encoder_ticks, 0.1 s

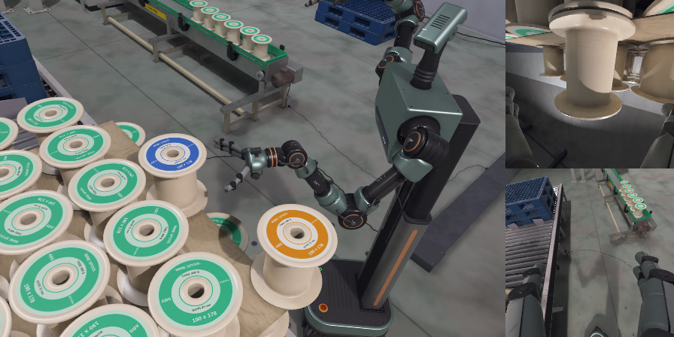R joints 46 119 122 -91 96 -22, 353 -526 1575, 54 -55 -63, -76 -64 -9, 126, tips 0 -75 146, 12 74 147, -12 74 147. L joints 24 3 116 -17 -56 -77, 680 308 1362, 96 26 -7, -26 97 0, 126, tips 0 102 126, 12 -102 129, -12 -102 129. Torso joints 887. Camera 565 1143 2112, 1 -74 -67, -100 -7 6
2576,3404,3433,1008,3146,1800,126,0,-75,146,12,74,147,-12,74,147,2320,2082,3371,1860,1412,1177,126,0,102,126,12,-102,129,-12,-102,129,887

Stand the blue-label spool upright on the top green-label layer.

2575,3405,3433,1009,3144,1800,126,0,-75,146,12,74,147,-12,74,147,2322,2084,3369,1862,1411,1173,126,0,99,128,12,-99,131,-12,-99,131,887
